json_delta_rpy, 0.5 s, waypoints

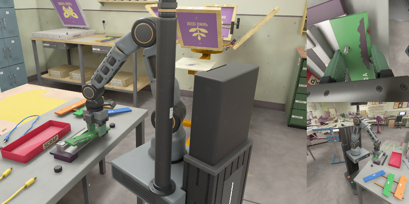R 352 133 50, -1 0 -100, -96 -28 1, 46. Base. Camera -509 685 586, 64 -67 -37, -72 -69 1

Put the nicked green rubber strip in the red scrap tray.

{"arm": {"position": {"x": 0.0, "y": 0.1, "z": 10.2}, "rotation": {"roll": 0.4, "pitch": -0.1, "yaw": 0.0}, "grip": 0.41}}
